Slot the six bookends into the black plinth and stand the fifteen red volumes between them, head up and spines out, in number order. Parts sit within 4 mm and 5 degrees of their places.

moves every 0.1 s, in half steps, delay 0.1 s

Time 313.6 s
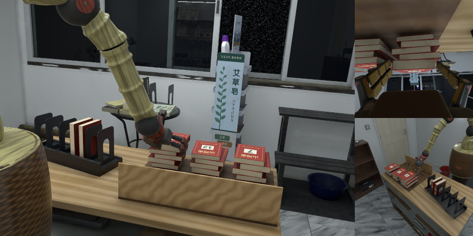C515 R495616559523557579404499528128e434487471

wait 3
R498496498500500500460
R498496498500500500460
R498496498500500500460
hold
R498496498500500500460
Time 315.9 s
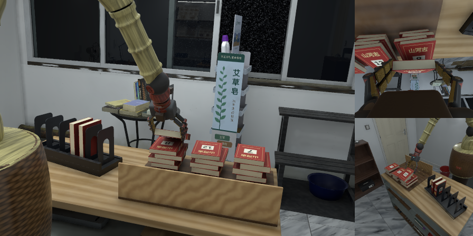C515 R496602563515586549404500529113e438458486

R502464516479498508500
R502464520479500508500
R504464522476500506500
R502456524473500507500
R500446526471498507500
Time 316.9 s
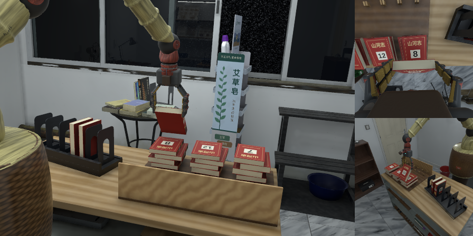C515 R493582574504600506402503522112e432454500

R401444513481468494500
R391450512481466494500
R387450513483464494500
R387452511483464494500
R387452511481464494500
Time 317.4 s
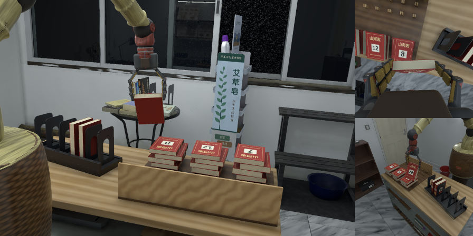C515 R468570578511599492401510493112e415445502

R387452511481464494500
R385452511481464494500
R385452511481464494500
R387452511481464494500
R387452511481464494500
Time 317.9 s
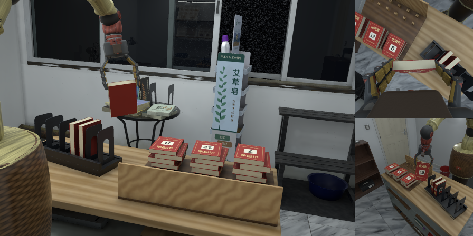C515 R441559581522596481409513461112e398441504

R389454511481464494500
R389462511481466494500
R389470511482466496500
R390482510481466494500
R390494510481464494500
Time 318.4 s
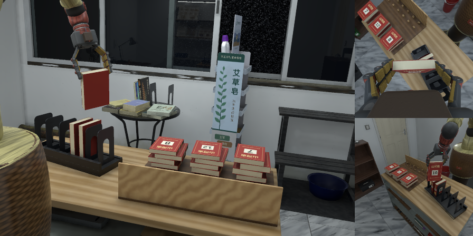C515 R416550584534591475424510436112e384440506

R395508512483466494500
R400518509484468496500
R414524508485472495500
R430524507488478497500
R450520503492484497500
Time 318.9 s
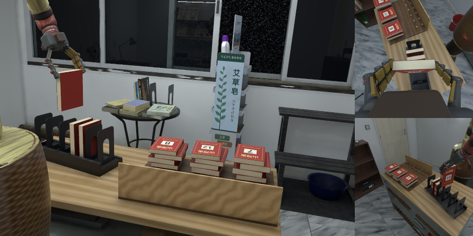C515 R388554588548584473448502415112e366447512

R468516501496488498500
R484510498
R494504497
R500498496500500500500
hold
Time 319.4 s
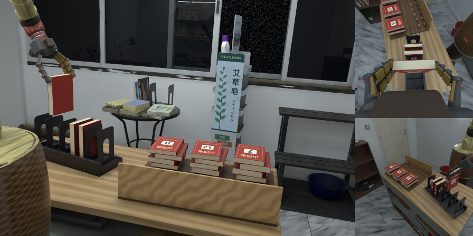C515 R381558589550582474454500411112e363450514

R502496498
hold
hold
hold
hold
R506494495
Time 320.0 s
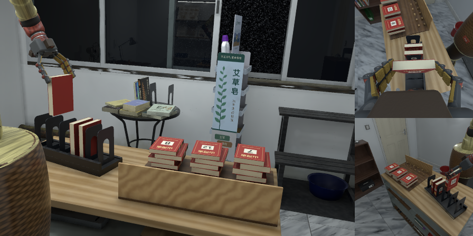C515 R381558589551582474454500411112e363450514

R508494495
hold
hold
hold
hold
hold
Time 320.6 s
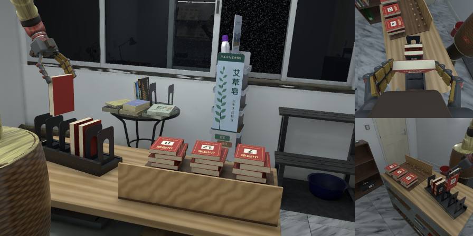C515 R382558588551582474454500411112e363450514

hold
R502500496
R500506496
R498520498
R498532500
R498550500
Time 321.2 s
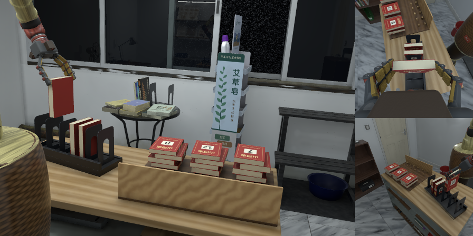C515 R382563589551582473454500411112e363452516

R500564498
R504576496
R507584493
R509584493
R509584493
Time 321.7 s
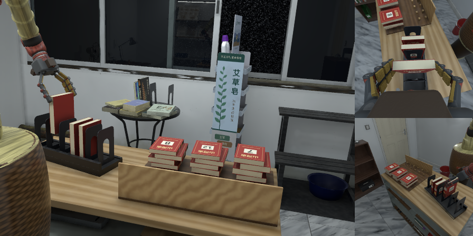C515 R382583588551582473454500411112e362462522

R509576493
R507568493
R506552495
R503540494
R502522498
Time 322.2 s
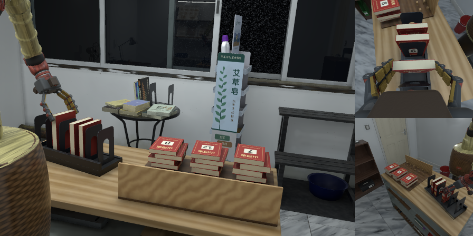C515 R384599587551582473454500411112e362470527

R502516496
R502508498
R502502498
Re496512516
hold
